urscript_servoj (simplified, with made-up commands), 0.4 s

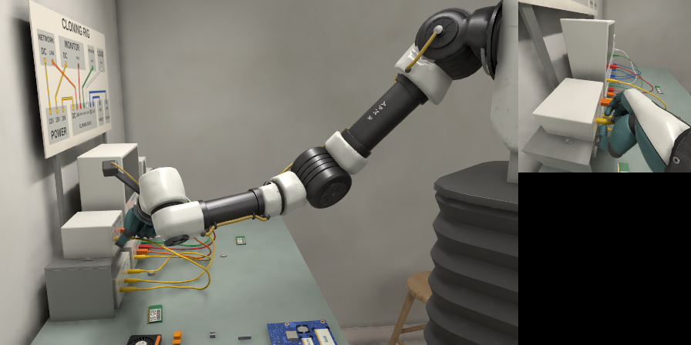R joints 19 34 61 -21 -82 136, 414 -676 143, 36 -45 -82, -70 -71 8, 8, tips 17 30 106, 18 64 108, 6 44 74, -10 41 65, -22 39 59. Torso joints 444. Base. Camera 768 135 470, -66 -72 -21, -73 68 0
servoj([0.3402, 0.6008, 1.0669, -0.3679, -1.4344, 2.3698])
rq_move(233)
set_thumb([0.017, 0.030, 0.106])
set_index([0.018, 0.064, 0.108])
set_middle([0.006, 0.044, 0.074])
set_ring([-0.010, 0.041, 0.065])
set_little([-0.022, 0.039, 0.059])
set_torso([0.444])
set_base([0.000, 0.000, 0.0000])

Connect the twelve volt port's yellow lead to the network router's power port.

servoj([0.1791, 0.6532, 1.3223, -0.2661, -1.5829, 2.3833])
set_index([0.017, 0.065, 0.108])
set_middle([0.006, 0.043, 0.074])
set_ring([-0.010, 0.041, 0.066])
set_little([-0.022, 0.040, 0.059])
set_base([0.000, 0.000, 0.0001])
